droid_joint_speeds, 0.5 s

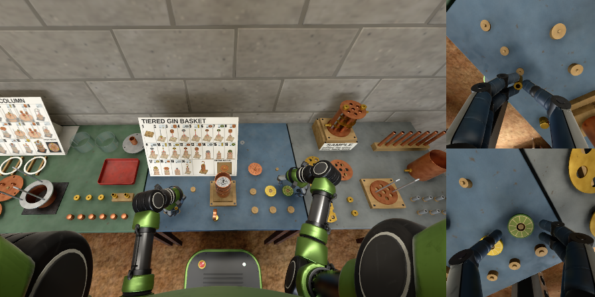R joints 24 -6 100 39 -89 97, 429 -299 47, -1 -1 -100, -49 -87 2, 61, tips 0 -40 146, 12 38 147, -12 38 146. L joints 3 -26 119 27 -66 132, 338 194 60, -4 4 -100, 77 -64 -5, 3, tips 0 10 146, 12 -10 147, -12 -8 147. Torso joints 741. Base. Head 0 58. Camera 101 0 912, 53 0 -85, 0 -100 0

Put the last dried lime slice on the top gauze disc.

[0.00, 0.00, 0.00, 0.00, 0.00, 0.00, 0.52, 0.000, 0.000, 0.000, 0.000, 0.000, 0.000, 0.000, 0.000, 0.000, -0.55, 0.22, 0.32, -0.17, -0.41, 0.42, 1.00, 0.000, -0.002, -0.001, 0.000, 0.002, 0.000, 0.000, 0.002, -0.001, 0.000, 0.000, 0.000, 0.000, 0.00, 0.00]
